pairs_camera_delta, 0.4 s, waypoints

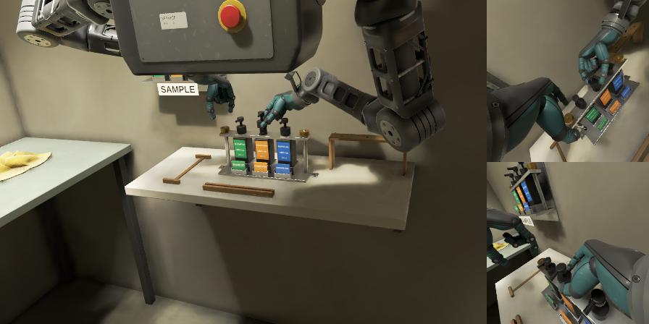R 61 -122 1277, -65 72 25, -8 -39 92, 14, tips 16 26 124, 16 66 125, 7 45 63, -10 43 56. L -65 -152 1272, 10 92 39, -69 35 -64, 37, tips 15 -11 124, 15 -83 125, 6 -43 74, -10 -40 66. Base. Camera 545, -10 -92 -38

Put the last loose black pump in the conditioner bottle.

R: position x=-1 y=+3 z=+2 rotation rx=+0.0 ry=+0.1 rz=+0.0 grip=-14 thumb thumb_x=+2 thumb_y=+17 thumb_z=-4 index index_x=+2 index_y=-18 index_z=-5 middle middle_x=+0 middle_y=+0 middle_z=+0 ring ring_x=+0 ring_y=+0 ring_z=+0 | L: position x=+0 y=+0 z=+0 thumb thumb_x=-1 thumb_y=+1 thumb_z=+0 index index_x=-1 index_y=+0 index_z=+0 middle middle_x=+0 middle_y=+0 middle_z=+0 ring ring_x=+0 ring_y=+0 ring_z=+0 | base forward=+0 left=+0 turn_left=+0.0
